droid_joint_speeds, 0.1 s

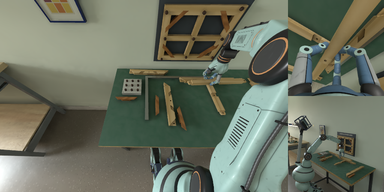R joints 22 26 79 -1 66 -24, 495 -220 86, -4 -8 -100, 100 5 -5, 21, tips 0 -29 147, 8 11 142, -8 10 142. Torso joints 183. Base. Camera 48 211 560, 55 1 -83, 1 -100 0

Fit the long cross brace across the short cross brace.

[-0.03, -0.18, 0.68, -0.24, -0.34, 0.14, 0.95, 0.000, 0.000, 0.000, 0.000, 0.000, 0.000, 0.000, 0.000, 0.000, 0.000, 0.000, 0.000, 0.00]
